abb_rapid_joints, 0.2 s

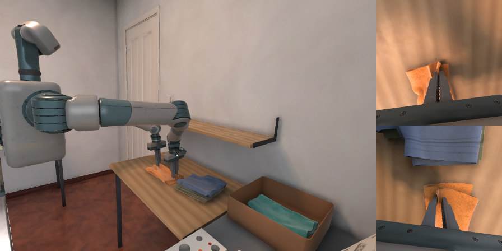R joints 91 19 -125 78 93 -49 -23, 707 -126 24, 13 6 -99, -98 14 -12, 14. L joints 81 15 -105 65 92 -64 -48, 723 58 37, 4 -12 -99, 99 -14 5, 3. Torso joints 684. Base. Camera -67 -921 564, 73 66 -19, 67 -74 4
T_ROB_R: MoveAbsJ [90.8,19.3,-125.0,77.9,93.5,-49.4,-23.3], vmax, fine, tool0;
T_ROB_R: g_MoveTo 14.0;
T_ROB_L: MoveAbsJ [81.2,15.0,-104.6,65.3,92.0,-64.1,-47.8], vmax, fine, tool0;
T_ROB_L: g_MoveTo 3.2;
Set_torso [683.6];
Set_base [0.0,0.0,0.0];

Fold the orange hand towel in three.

T_ROB_R: MoveAbsJ [90.9,19.3,-125.1,78.1,93.3,-49.4,-23.0], vmax, fine, tool0;
T_ROB_R: g_MoveTo 13.9;
T_ROB_L: MoveAbsJ [81.1,14.9,-104.6,65.2,92.1,-64.2,-47.8], vmax, fine, tool0;
T_ROB_L: g_MoveTo 3.8;
Set_base [0.0,-0.1,0.0];
